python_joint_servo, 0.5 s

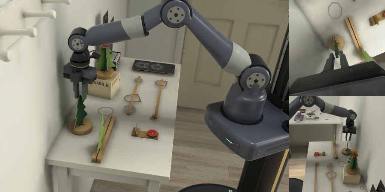R joints 27 60 47 0 73 108, 606 -278 153, 0 0 -100, -70 71 0, 19. Torso joints 543. Base. Camera 960 840 867, -42 -75 -52, -89 45 8
arm.servo_j([0.471, 1.049, 0.825, -0.002, 1.270, 1.892])
arm.gripper.move(0.019)
torso.move(0.543)
base.move(0.000, 0.000, 0.000)

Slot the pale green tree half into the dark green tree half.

arm.servo_j([0.383, 0.888, 0.960, -0.002, 1.295, 1.890])
arm.gripper.move(0.023)
